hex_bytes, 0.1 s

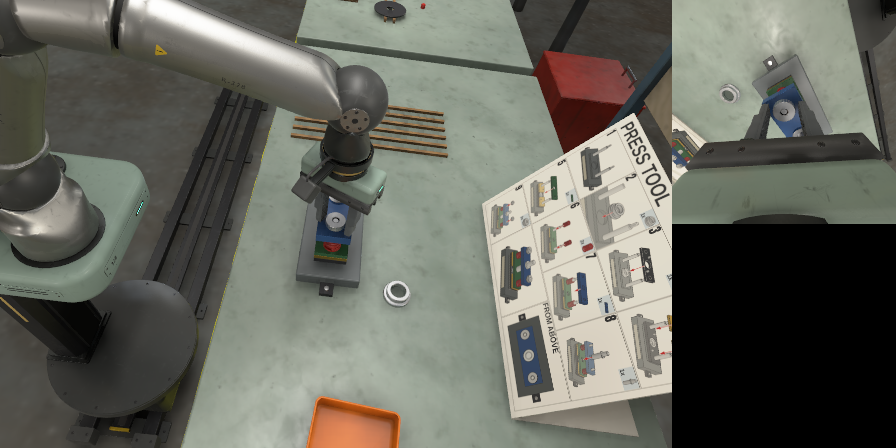R 49 520 409, 0 100 0, -86 0 50, 41. Base. Camera 649, 7 79 61, 100 -9 0

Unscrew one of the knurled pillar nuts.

7F78018008008019FBFE6800800800
